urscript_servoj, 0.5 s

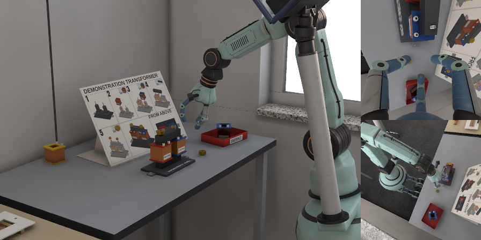R joints 6 -4 113 7 39 24, 460 -34 142, 35 2 -94, 77 -58 28, 49, tips 0 -33 146, 29 16 147, -28 16 146. Torso joints 110. Base. Camera -474 1721 717, 47 -84 -28, -87 -49 -1
servoj([0.1132, -0.0746, 1.9636, 0.1301, 0.6869, 0.4212])
rq_move(167)
set_thumb([0.000, -0.033, 0.146])
set_index([0.029, 0.016, 0.147])
set_middle([-0.028, 0.016, 0.146])
set_torso([0.110])
set_base([0.000, 0.000, 0.0000])

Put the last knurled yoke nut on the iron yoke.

servoj([0.1887, 0.0661, 1.8593, 0.1003, 0.8581, -0.1689])
rq_move(166)
set_thumb([0.000, -0.034, 0.146])
